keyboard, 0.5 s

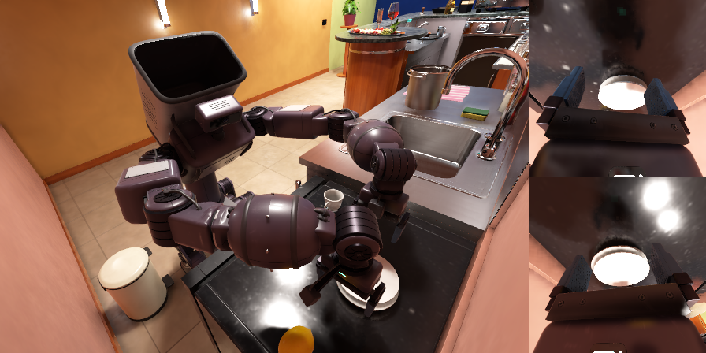R 125 488 281, 4 100 5, -71 -1 71, 94. L 239 485 441, -8 99 -7, 74 1 -68, 94. Camera 570, -5 58 82, 100 9 0

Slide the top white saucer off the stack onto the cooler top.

R> d10 f2 w2 L> d13 f3 s31 i1 e2 l1
